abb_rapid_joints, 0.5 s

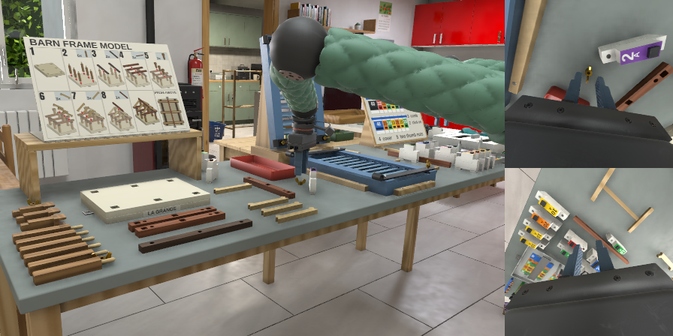R joints 106 64 -97 109 -81 95 -101, 721 -390 172, 0 0 -100, 56 83 0, 27. L joints 113 46 -122 102 103 -73 70, 794 270 46, -1 0 -100, -36 93 1, 27. Torso joints 537. Base. Camera -177 1186 364, 78 -58 -23, -59 -80 3
T_ROB_R: MoveAbsJ [106.1,64.0,-96.8,108.6,-81.2,94.7,-101.1], vmax, fine, tool0;
T_ROB_R: g_MoveTo 26.7;
T_ROB_L: MoveAbsJ [112.7,46.0,-121.8,101.5,102.7,-72.7,70.2], vmax, fine, tool0;
T_ROB_L: g_MoveTo 26.8;
Set_torso [536.7];
Set_base [0.0,0.0,0.0];

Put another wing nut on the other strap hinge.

T_ROB_L: MoveAbsJ [110.8,46.0,-122.0,101.7,100.8,-70.5,73.3], vmax, fine, tool0;
T_ROB_L: g_MoveTo 20.8;
